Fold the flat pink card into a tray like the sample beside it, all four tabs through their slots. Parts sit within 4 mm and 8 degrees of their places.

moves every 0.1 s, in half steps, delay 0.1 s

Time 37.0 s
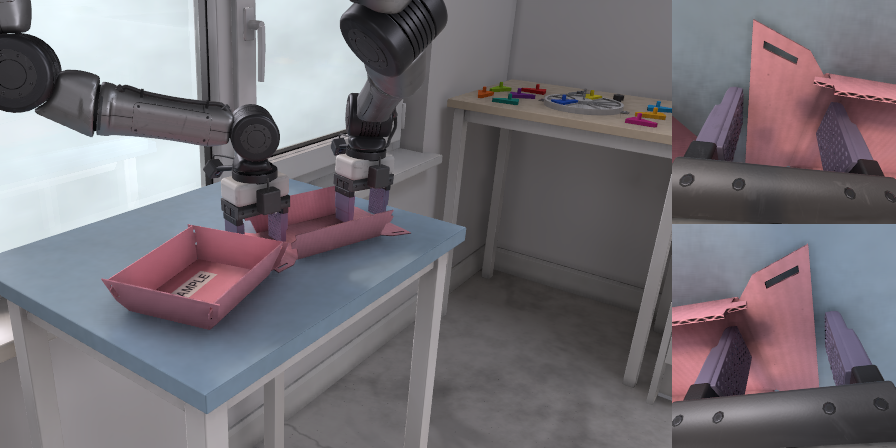C522 R514607527497600498579503561065e517517459 L472607495502600502579497561064e394539477

R484508488
R484506488
R486500488
R486494488 L500506500
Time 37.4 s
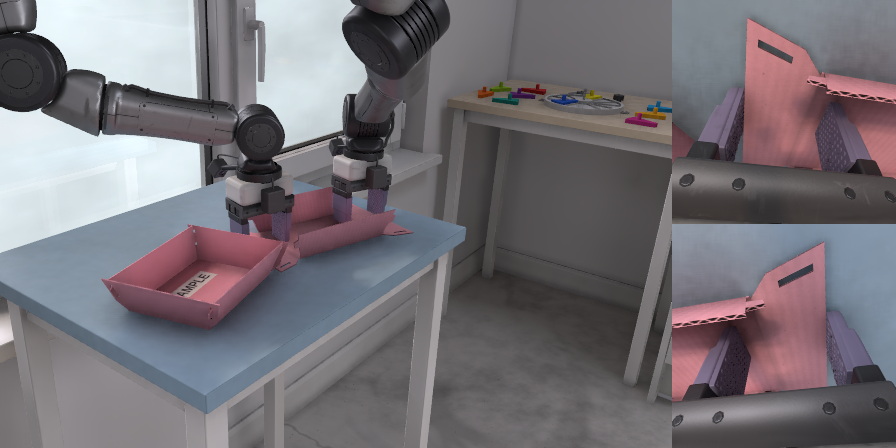C522 R513607527498600498579503561067e517518458 L473607495502600502579498561063e395539478

R486490490 L503506503
R486488490 L505504505502500499500e503500511
R486492490 L507502506503500497500
R487498493 L508502508503500497500
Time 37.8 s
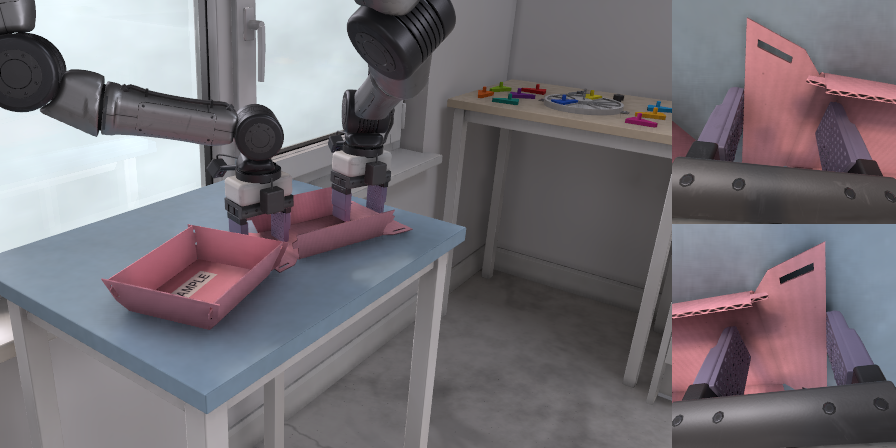C522 R513605526498600498579503561067e519517457 L472607495502600502579497561064e394539478

R487502493 L507500506503500497500
R487502493 L507498506
L508492508
R487502493 L508486508
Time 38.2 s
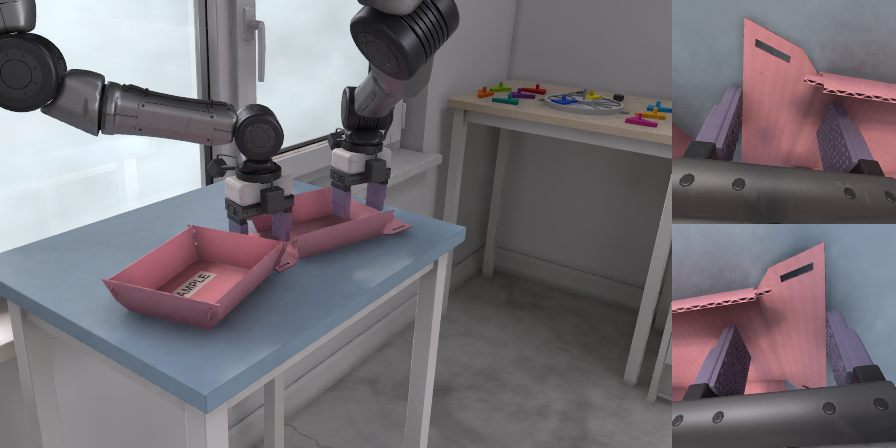C522 R513604526498600498579503561066e520517456 L473607495502600502579497561066e394539479

R487498493 L510480509
R486494490e510498494 L512476509
R482490489e513496491 L514472512
R484490490 L514472512
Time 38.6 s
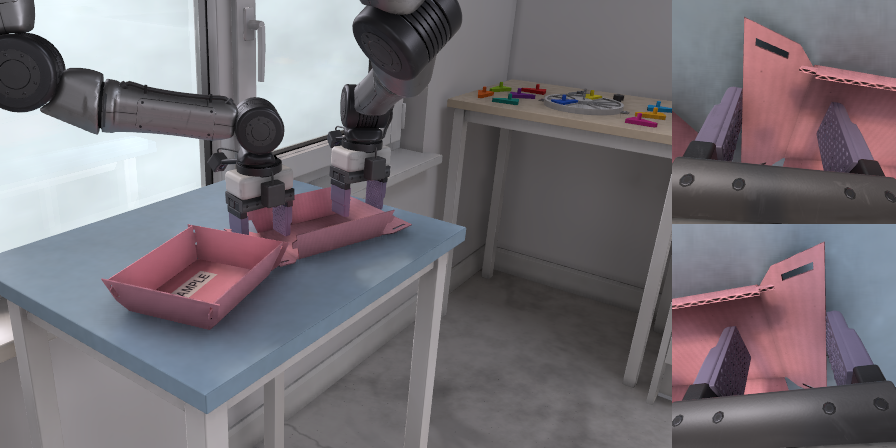C522 R512603526498600498579503561067e521517455 L473604496502600502579497561066e394539479

R500506502 L498496500
R517524514 L479522485
R519532517500500502500 L476536482
R512528509 L486530490500500500500
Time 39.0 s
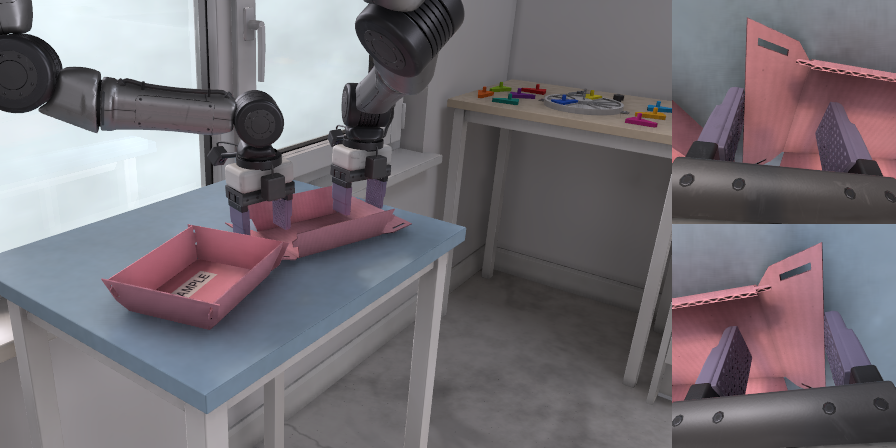C522 R513604526497600497579504561064e520516457 L472603495503600503579496561064e393539477

R495516495 L507518506
R481502485498500501500 L521504515500500498500
R481488485494500507500 L521486515506500491500
R490474491491500512500 L514472510512500486500e481502502
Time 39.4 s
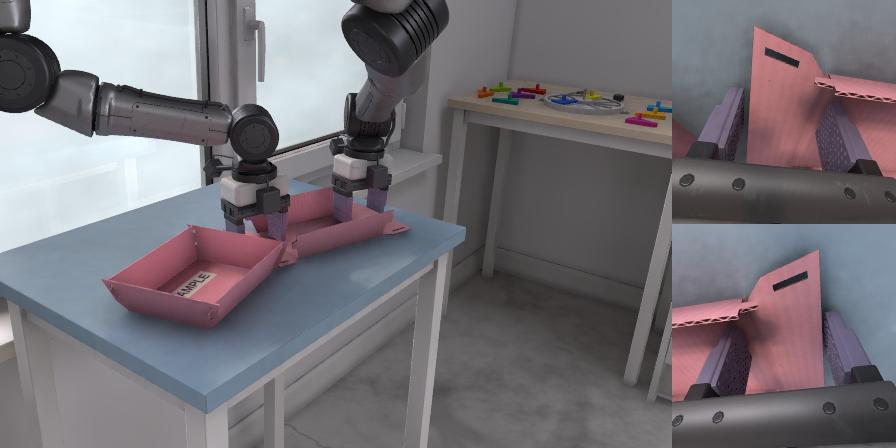C522 R513607526496600497579505561064e518517459 L472607495503600503579496561064e394539478

R484466490487500518500 L514464510514500483500
R481466487485500519500 L517464514515500481500
R481474487487500518500 L518472513512500484500
R484482488491500512500 L516480512509500488500
